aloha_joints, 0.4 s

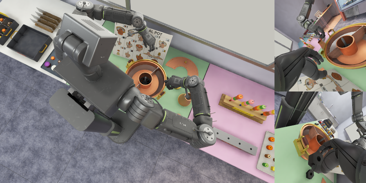R joints 34 69 -59 109 109 -63 -90, 360 -237 223, 5 10 -99, -33 94 8, 38, tips 13 11 105, 20 62 105, 5 62 105, -9 35 47, -18 35 43. L joints 65 37 -83 96 99 -51 -48, 461 26 263, 0 -9 -100, 9 99 -9, 26, tips 13 -20 104, 20 -59 105, 6 -59 105, -8 -34 55, -18 -33 50. Torso joints 902. Base. Camera -17 -271 1228, 20 17 -96, 63 -77 0
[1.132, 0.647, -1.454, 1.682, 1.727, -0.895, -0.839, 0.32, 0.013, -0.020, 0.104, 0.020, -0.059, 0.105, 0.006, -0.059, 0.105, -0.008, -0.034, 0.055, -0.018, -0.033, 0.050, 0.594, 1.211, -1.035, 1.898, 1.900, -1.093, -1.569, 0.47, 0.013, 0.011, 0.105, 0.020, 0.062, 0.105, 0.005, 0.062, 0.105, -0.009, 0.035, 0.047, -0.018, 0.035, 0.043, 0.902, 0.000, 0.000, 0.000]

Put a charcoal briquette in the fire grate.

[1.131, 0.648, -1.454, 1.684, 1.727, -0.894, -0.840, 0.32, 0.013, -0.020, 0.104, 0.020, -0.059, 0.105, 0.006, -0.059, 0.105, -0.008, -0.034, 0.055, -0.018, -0.033, 0.049, 0.815, 0.865, -1.202, 1.844, 1.771, -1.248, -1.484, 0.29, 0.014, 0.027, 0.102, 0.019, 0.055, 0.104, 0.005, 0.054, 0.103, -0.008, 0.035, 0.047, -0.018, 0.035, 0.043, 0.903, 0.000, 0.000, 0.000]
